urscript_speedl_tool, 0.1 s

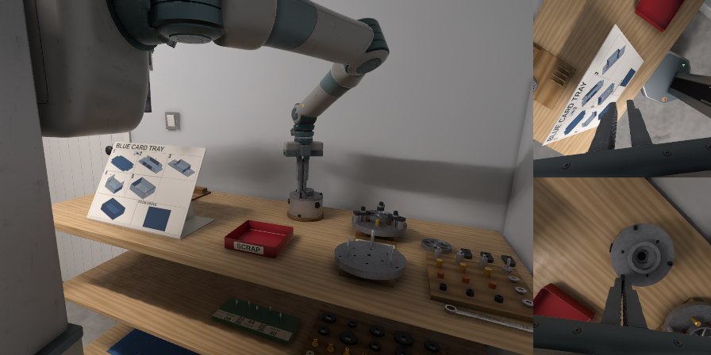R 127 269 1048, 0 100 1, 99 0 14, 4. L -367 -1 963, 0 100 0, 31 0 -95, 18. Base. Camera 390, 0 21 98, 100 -1 0

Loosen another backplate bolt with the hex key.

speedl(in_tool([0.000, 0.016, -0.001, 0.00, 0.00, -1.56]), a=5) # right
rq_move(255) # right
speedl(in_tool([0.000, 0.000, 0.000, 0.00, 0.00, 0.00]), a=5) # left
rq_move(218) # left
set_base([0.000, 0.000, 0.00])
